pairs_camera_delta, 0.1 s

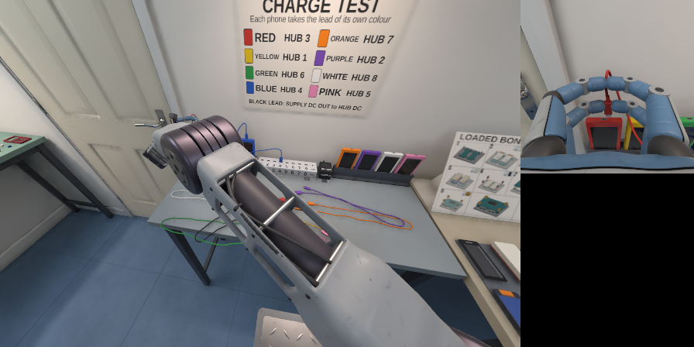R -297 -231 770, 16 -66 74, 99 10 -12, 0, tips 19 -7 130, 18 6 131, -18 13 129, -18 -11 130. Base. Head 9 42. Camera 1415, 0 -74 -67

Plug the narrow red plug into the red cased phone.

position x=-6 y=-3 z=+14 rotation rx=+2.3 ry=-1.0 rz=+1.0 thumb thumb_x=+0 thumb_y=+13 thumb_z=-10 index index_x=+0 index_y=-22 index_z=-17 middle middle_x=+0 middle_y=-20 middle_z=-12 ring ring_x=+0 ring_y=+20 ring_z=-14 | base forward=+0 left=+0 turn_left=+0.0 | head pan=-0.1 tilt=+0.0
